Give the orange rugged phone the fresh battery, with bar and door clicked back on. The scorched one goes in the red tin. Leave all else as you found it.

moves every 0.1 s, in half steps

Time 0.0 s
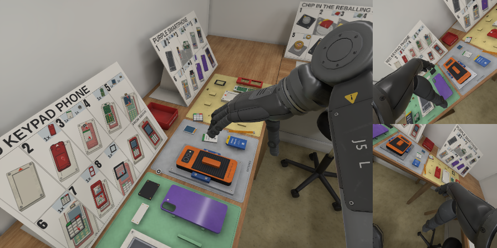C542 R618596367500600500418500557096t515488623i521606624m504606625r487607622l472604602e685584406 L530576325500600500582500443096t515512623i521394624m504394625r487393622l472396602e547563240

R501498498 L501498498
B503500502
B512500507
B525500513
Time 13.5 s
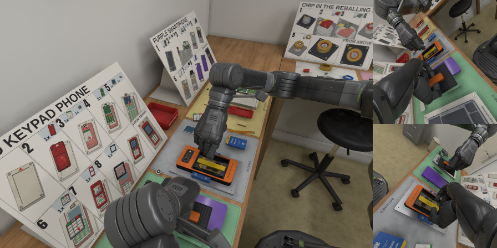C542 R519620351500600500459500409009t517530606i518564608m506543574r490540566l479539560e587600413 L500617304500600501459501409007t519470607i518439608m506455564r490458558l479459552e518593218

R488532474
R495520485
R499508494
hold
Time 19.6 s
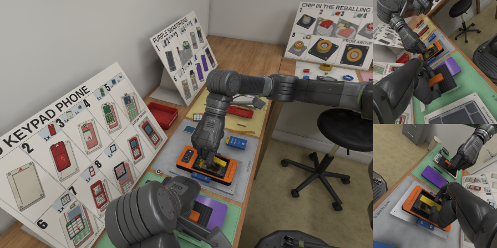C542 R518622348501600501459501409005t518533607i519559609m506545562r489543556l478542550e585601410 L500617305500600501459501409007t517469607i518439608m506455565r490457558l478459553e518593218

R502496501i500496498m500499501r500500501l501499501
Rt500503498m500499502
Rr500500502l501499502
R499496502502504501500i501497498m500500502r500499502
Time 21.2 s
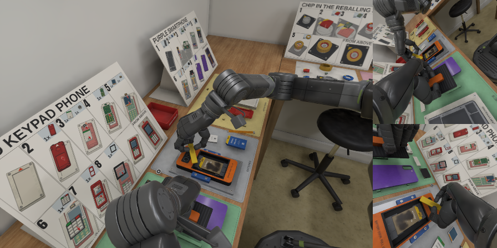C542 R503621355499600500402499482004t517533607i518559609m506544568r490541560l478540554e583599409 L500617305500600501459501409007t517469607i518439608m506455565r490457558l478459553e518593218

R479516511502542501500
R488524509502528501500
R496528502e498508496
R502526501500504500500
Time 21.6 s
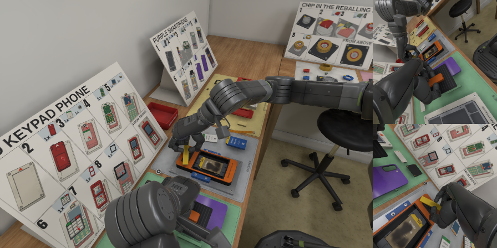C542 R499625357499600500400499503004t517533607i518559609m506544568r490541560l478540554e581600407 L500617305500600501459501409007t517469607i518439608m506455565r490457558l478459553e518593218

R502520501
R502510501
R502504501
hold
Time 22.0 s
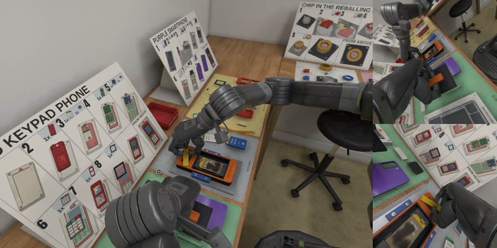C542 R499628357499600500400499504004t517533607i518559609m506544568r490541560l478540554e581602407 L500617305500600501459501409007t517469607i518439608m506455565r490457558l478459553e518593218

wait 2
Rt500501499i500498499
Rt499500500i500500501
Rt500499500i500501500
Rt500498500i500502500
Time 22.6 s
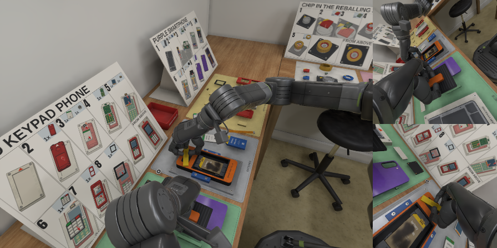C542 R499628357499600500400499504004t517532607i518560609m506544568r490541560l478540554e581602407 L500617304500600501459501409007t517469607i518439608m506455565r490457558l478459553e518593218

Rt500497500i499503499
Rt500495500i499506499m500500502r500500502l500500501
Rt500497500m500500504l501499502
Rm500500505l501499504
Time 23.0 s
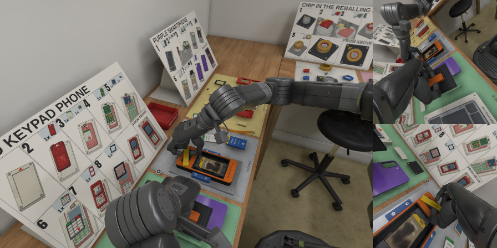C542 R499628357500600500400500504012t517528607i517566608m506544570r490541561l478539556e581602407 L500617305500600501459501409007t517469607i518439608m506455565r490457558l478459553e518593218

Rm500500504r500500502l501499504
Rr500500502l500500502
R503488499r500500502l500500502
R503472499m500500501r500500502
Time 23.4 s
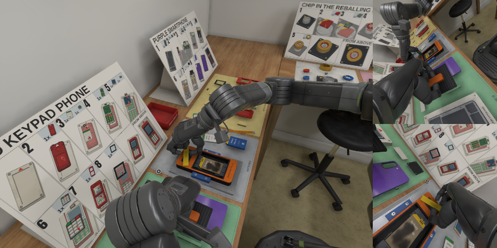C542 R499627357500600500400500504012t517528607i517566608m506543573r490541564l478539559e581601407 L500617305500600501459501409007t517469607i518439608m506455565r490457558l478459553e518593218

R506460499500490500500
R511458497500476500500i500499500
R517468496500464500500r500499501
R518478494500458500500
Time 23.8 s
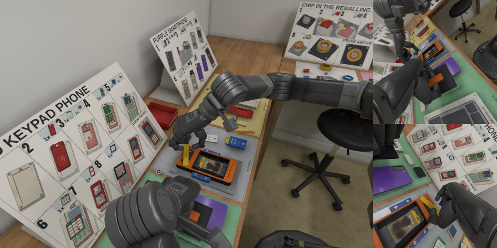C542 R501621356500600501401500485012t517528607i517566608m506543574r490541565l478539560e581598408 L500617305500600501459501409007t517469607i518439608m506455565r490457558l478459553e518593218

R518486494500458500500
R515490495500462500500
R513492494499470502500
R509494496499480502500
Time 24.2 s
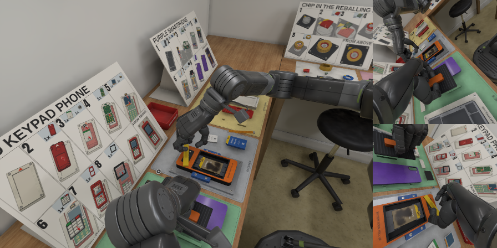C542 R504619355499600501407499462012t517528607i517565608m506543574r490540566l478539560e583598410 L500617305500600501459501409007t517469607i518439608m506455565r490457558l478459553e518593218

R506496499500490500500
R504498500
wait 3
Rt501500501i500501502m500500501
Rt501494509i499509511m499501510
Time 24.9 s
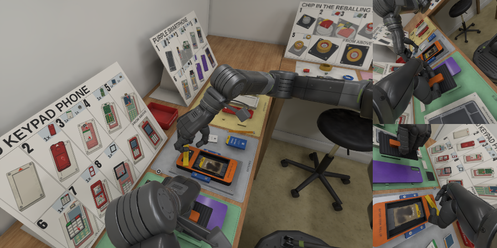C542 R504619355499600501409500460012t517528607i517566608m506543574r490540566l478539560e584598411 L500617305500600501459501409007t517469607i518439608m506455565r490457558l478459553e518593218

Rt502480517i501523517m498514535
Rt500470516i504534513m499537547
Rt499470508i504527505m501558538
Rt498479501i505514501m502544518
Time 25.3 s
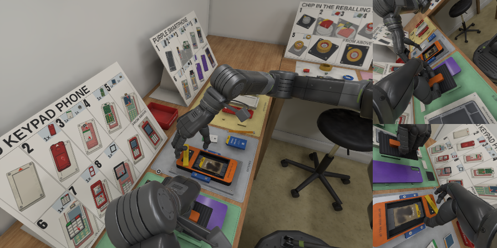C542 R504619355499600501409500460073t518500625i520599625m505576622r490540566l478539560e584598411 L500617305500600501459501409007t517469607i518439608m506455565r490457558l478459553e518593218

Rt497490499i504505500m501530503
Rt498494499i503504500
hold
hold
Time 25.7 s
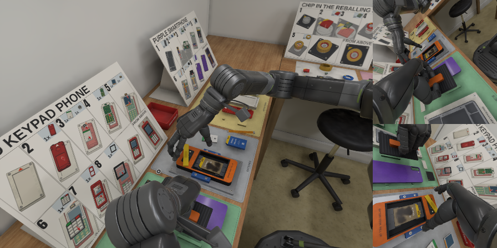C542 R504619355499600501409500460096t515488623i524605624m506606625r490540566l478539560e584598411 L500617305500600501459501409007t517469607i518439608m506455565r490457558l478459553e518593218

R511498497500486500500t500506501i500493501m500494500
R520498491499472502500t500513502i500488501m500488500
R525496490497462501500t500516501i500489500m500488500
R526496488497460501500t500513500m500488500
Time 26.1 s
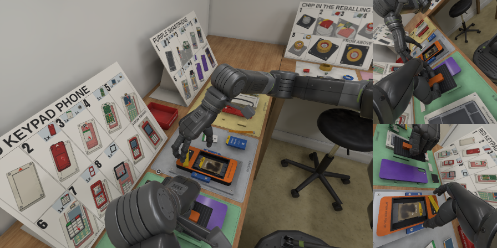C542 R507619353499600500416499446080t516499625i523593627m506596625r490540566l478539560e585598412 L500617305500600501459501409007t517469607i518439608m506455565r490457558l478459553e518593218

R526498488499460502500t499510500i500494499m500488500
R528500489499462502500t500511500i500489500m500488500
R528500489500462500500t500514500i500488500m500488500
R528500489500460500500i500489500m500488500e502498501
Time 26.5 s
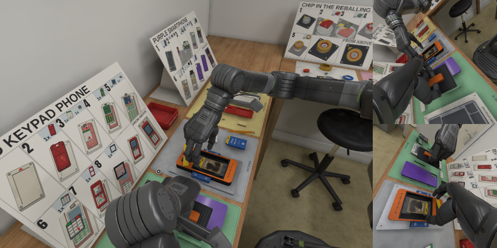C542 R512619351498600499434498425053t515514625i524582626m506581625r490540566l478539560e586599412 L500617305500600501459501409007t517469607i518439608m506455565r490457558l478459553e518593218

R526504488499460502500t500508500i500490500m500495500
R525508490497462501500t500502500i500495500m500495500
R521516492498470499500t500498500i500499500m500499500
R515520495500480500500t500503499i500499499m500496499r500500499l501500499
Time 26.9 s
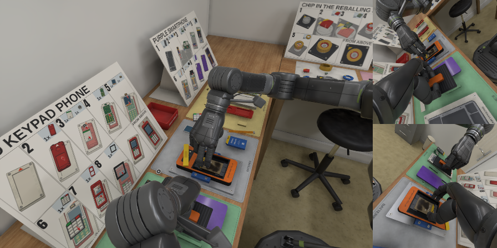C542 R516621349498600498456497410039t515520625i524574626m506574625r490540566l478539560e586600412 L500617305500600501459501409007t517469607i518439608m506455565r490457558l478459553e518593218

R509516496500490500500t500501500i500498500m500499500r500500501l501500500
Rt500503500m500498500r501500500l500500499
Rt500503500i500498500r500500498l500501498
Rt499500500i500499500m501500500r500500501l500500501
Rt500499500r500500501l500500501
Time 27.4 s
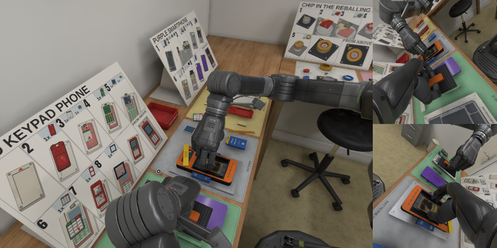C542 R517623348498600498460497409034t515523624i523572625m506572625r490540565l479539558e587602411 L500617305500600501459501409007t517469607i518439608m506455565r490457558l478459553e518593218

R502502501m500501500
R502510501t500499500
R502514501
R502512501
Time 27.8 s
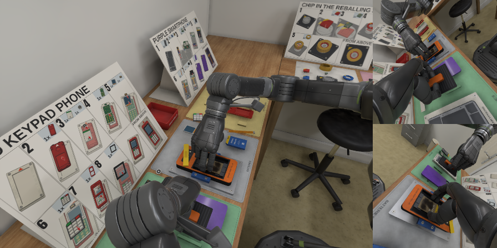C542 R517625348498600498460497409036t515521624i523572625m506572625r490540566l478539560e587603411 L500617305500600501459501409007t517469607i518439608m506455565r490457558l478459553e518593218

R503510499
R503510499
hold
R502502501
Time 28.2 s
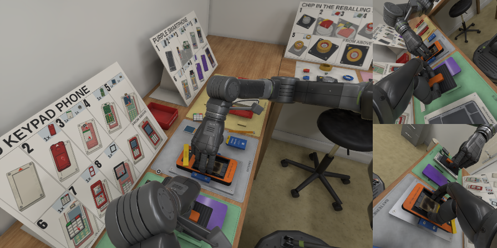C542 R517627348498600498460497409036t515521624i523572625m506572625r490540566l478539560e587604411 L500617305500600501459501409007t517469607i518439608m506455565r490457558l478459553e518593218

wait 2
Ri500497500m500498500
Ri500495500m500496500
Ri501500500m500496500
Rt500505500i500499500m500499500
Rt501509498i500498499m500499499r500500498l501500498
Rr500500497
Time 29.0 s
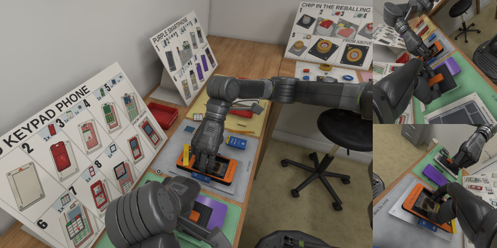C542 R517627348498600498460497409033t515522624i524570625m506571625r490540565l479539559e587604411 L500617305500600501459501409007t517469607i518439608m506455565r490457558l478459553e518593218

Rt501509498i499496499m500497499l501500497
Rr500500497
Rt500505500m500496500r500500497l500500497
Rt500506499i500497500m500496499
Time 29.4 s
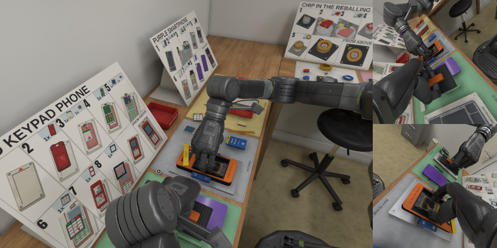C542 R517627348498600498460497409027t515526623i523568625m506570625r491540561l479539555e587604411 L500617305500600501459501409007t517469607i518439608m506455565r490457558l478459553e518593218

Rt500508499r500500497l500501498
Rm500495498r500500497l501501498
Ri500497499l501501498
Rr499501498l500501498
hold
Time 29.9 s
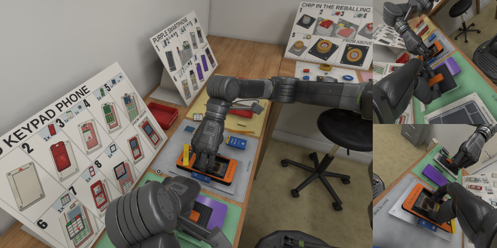C542 R517627348498600498459497409027t515527624i523567625m506570625r490541558l479541552e587604411 L500617305500600501459501409007t517469607i518439608m506455565r490457558l478459553e518593218

hold
R503498499r500501499l500501499
R503492499
R502488501
R502482501500500500500r500501499
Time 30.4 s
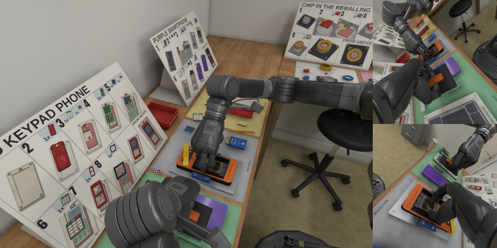C542 R517626348499600498460498409027t515527624i524567625m506570625r490542557l478542551e587603411 L500617305500600501459501409007t517469607i518439608m506455565r490457558l478459553e518593218

R502476501
R503470499
R503466499
R503466499
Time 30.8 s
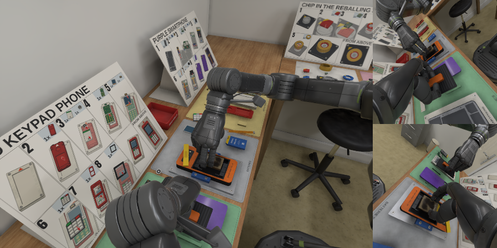C542 R517620348499600498459498409027t515527624i524567625m506570625r490542556l478542551e586601411 L500617305500600501459501409007t517469607i518439608m506455565r490457558l478459553e518593218

R502476501
hold
hold
hold
R501480506500502500500
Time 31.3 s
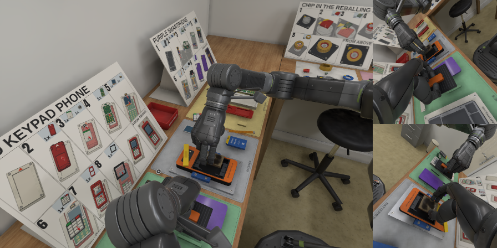C542 R517618348499600498459498409027t515527624i524567625m506570625r490542556l478542551e585599411 L500617305500600501459501409007t517469607i518439608m506455565r490457558l478459553e518593218

R500466514500504500500
R495464539500510500500
R488476565500516500500
R479482591500524500500
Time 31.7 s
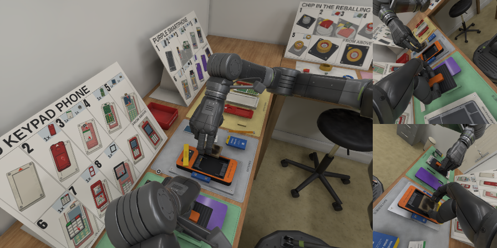C542 R516613355499600498454498411027t515527624i524567625m506570625r490542556l478542551e586596413 L500617304500600501459501409007t517469607i518439608m506455565r490457558l478459553e518593218

R476488603500528500500
R474492606500530500500e526482523
R470492606503532499500e521480520
R461492601503536499500e510482511
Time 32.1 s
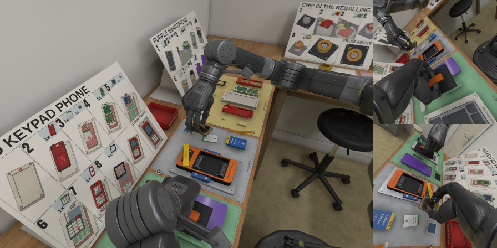C542 R509611377499600499436498423027t515527624i524567625m506570625r490542556l478542551e591593418 L500617305500600501459501409007t517469607i518439608m506455565r490457558l478459553e518593218

R452496597502542501500e498482503
R439498587502548501500
R431500577503554499500
R424502561503554499500
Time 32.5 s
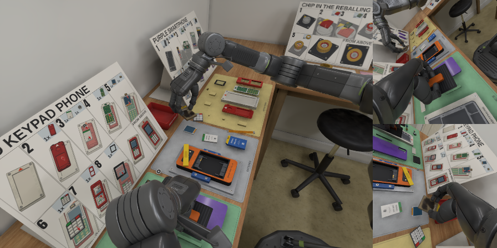C542 R497611395499600500415499448027t515527624i524567625m506570625r490542556l478542551e589589417 L500617305500600501459501409007t517469607i518439608m506455565r490457558l478459553e518593218

R422504550504554500500
R421504543503556502500
R422504539503554502500
R432510533503548502500
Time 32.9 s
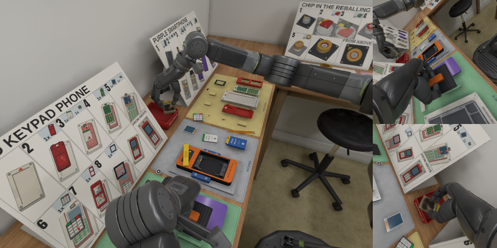C542 R481612405500600501401500483027t515527624i524567625m506570625r490542556l478542551e580585410 L500617305500600501459501409007t517469607i518439608m506455565r490457558l478459553e518593218

R445514525504538500500
R464522516502524501500
R481522507502512501500
R494516501502506501500
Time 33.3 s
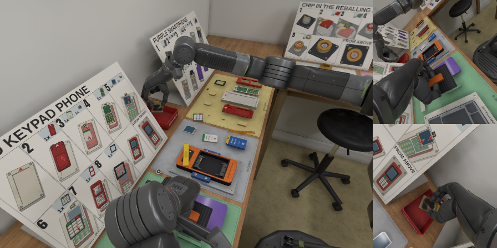C542 R473616409501600502400501502027t515527624i524567625m506570625r490542556l478542551e573583403 L500617305500600501459501409007t517469607i518439608m506455565r490457558l478459553e518593218

hold
hold
hold
R503498499
hold
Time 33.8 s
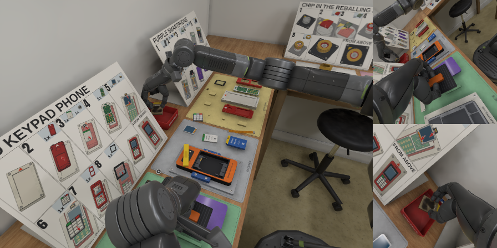C542 R472617409500600503400500503027t515527624i524567625m506570625r490542556l478542551e573584403 L500617305500600501459501409007t517469607i518439608m506455565r490457558l478459553e518593218

hold
hold
R505512503
R507528504
R507540504
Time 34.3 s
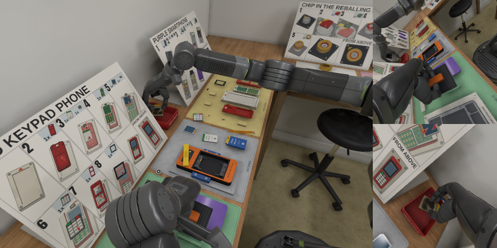C542 R473621409500600503400500503027t515527624i524567625m506570625r490542556l478542551e574585403 L500617305500600501459501409007t517469607i518439608m506455565r490457558l478459553e518593218

R503540502
R502532501
R503522499
R503512499
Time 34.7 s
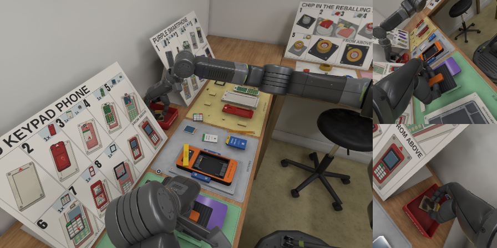C542 R473628409500600502400500503027t515527624i524567625m506570625r490542556l478542551e574589403 L500617305500600501459501409007t517469607i518439608m506455565r490457558l478459553e518593218

R503508499
R503506499
hold
hold
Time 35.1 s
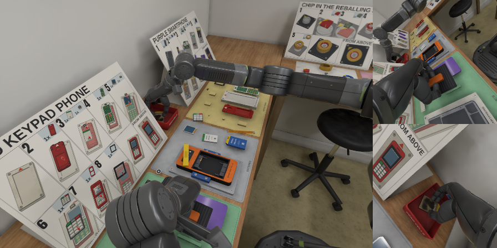C542 R473629409500600502400500503027t515527624i524567625m506569625r490542556l478542551e574590403 L500617305500600501459501409007t517469607i518439608m506455565r490457558l478459553e518593218

hold
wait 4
R504496498t501507498i500498500m500496499
Rt501501499i500502500m500500499r500498502l501499503
R503494499t501495500i500506500m500503500r500498507l501497505
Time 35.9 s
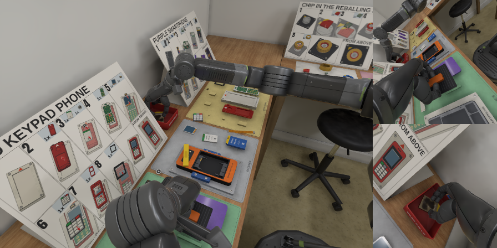C542 R473629409500600502400500503027t515527623i524567625m506570625r490541557l479541553e574590403 L500617305500600501459501409007t517469607i518439608m506455565r490457558l478459553e518593218

Rt500493501i500507501m500504501r500498509l500498505
Rt500493501m500504501l500499503
R503496499r500501503l500500502
Rr500500501
Rr500500501l500500502
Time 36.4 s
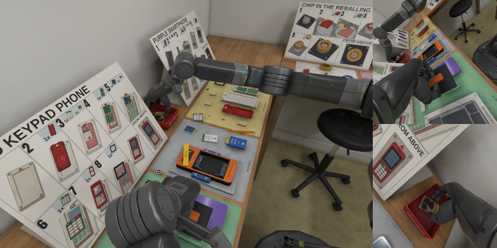C542 R473628409500600503400500503039t515520624i524574626m506574626r490540566l479539558e574590403 L500617305500600501459501409007t517469607i518439608m506455565r490457558l478459553e518593218

hold
R504488500l500500502e500490504
R504470500e500482504
R504446500e498472503
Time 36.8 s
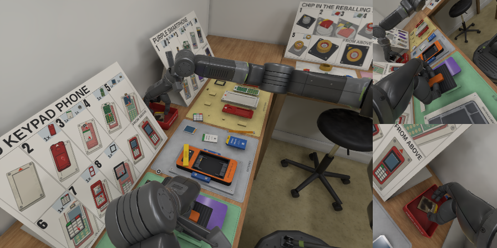C542 R473625409500600503400500503040t515519624i524574626m506574626r490540566l478539560e574588404 L500617305500600501459501409007t517469607i518439608m506455565r490457558l478459553e518593218

R508426498499498502500e496466502
R528428489499492502500
R562448472500482500500
R591472460500476500500
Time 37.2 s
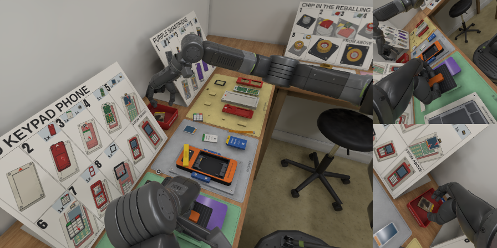C542 R481613405499600503400500495040t515519624i524574626m506574626r490540566l478539560e579584409 L500617304500600501459501409007t517469607i518439608m506455565r490457558l478459553e518593218

R603486456498472499500
R606494455498470499500e575522554
R605496452498466499500e573518545
R604500449498462499500e570516539
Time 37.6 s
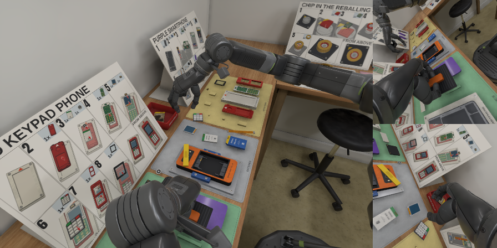C542 R501612396498600503404499474040t515519624i524574626m506574626r490540566l478539560e594589421 L500617305500600501459501409007t517469607i518439608m506455565r490457558l478459553e518593218

R603500448497458498500
R600506449497452498500
R595508449497446498500
R588510449497442498500
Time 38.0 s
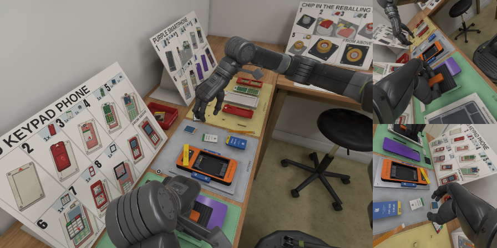C542 R521613386498600501418499443040t515519624i524574626m506574626r490540566l478539560e607593427 L500617305500600501459501409007t517469607i518439608m506455565r490457558l478459553e518593218

R580512451497442498500
R571514454497444501500
R569516458497444501500
R562522461498448499500
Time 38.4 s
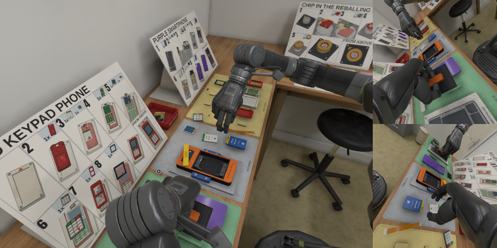C542 R535616378498600499446498416040t515519624i524574626m506574626r490540566l478539560e613596428 L500617305500600501459501409007t517469607i518439608m506455565r490457558l478459553e518593218

R552532466498456499500
R536538476498470499500
R519536488498484499500
R508524495
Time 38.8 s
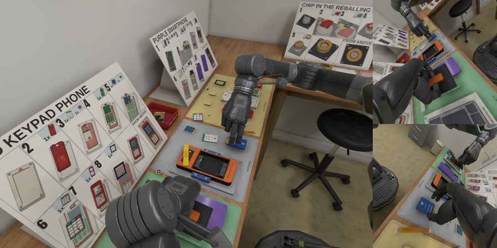C542 R542624374499600498462498408040t515519624i524574626m506574626r490540566l478539560e615600428 L500617305500600501459501409007t517469607i518439608m506455565r490457558l478459553e518593218

R504512498e502498501
hold
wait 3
R500498500
hold
